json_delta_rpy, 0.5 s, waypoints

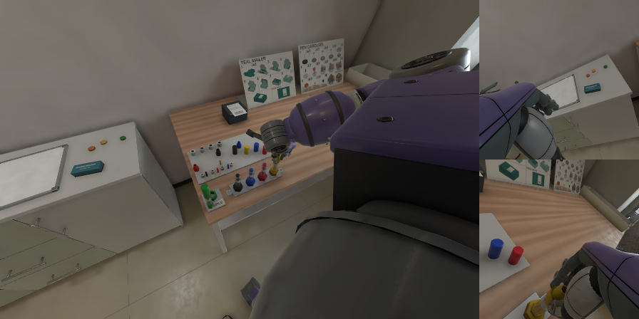R 286 -449 98, 1 0 -100, 8 -100 0, 15, tips 15 32 124, 24 62 125, 5 61 125, -10 42 56. L 446 265 445, 0 0 -100, -100 0 0, 96, tips 15 12 123, 21 -106 124, 4 -106 125, -13 -107 122. Base. Head -45 50. Camera 103 -54 578, 45 -45 -77, -71 -71 0

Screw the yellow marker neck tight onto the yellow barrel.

{"right": {"position": {"x": 0.5, "y": 0.2, "z": -0.7}, "rotation": {"roll": 0.1, "pitch": 0.4, "yaw": -44.3}, "grip": 0.01, "thumb": {"thumb_x": 4.1, "thumb_y": 29.5, "thumb_z": -12.0}, "index": {"index_x": -3.0, "index_y": -18.0, "index_z": -7.0}, "middle": {"middle_x": 0.9, "middle_y": -13.8, "middle_z": -6.0}, "ring": {"ring_x": 0.0, "ring_y": 1.0, "ring_z": 0.0}}, "left": {"position": {"x": 0.0, "y": 0.0, "z": -0.1}}}
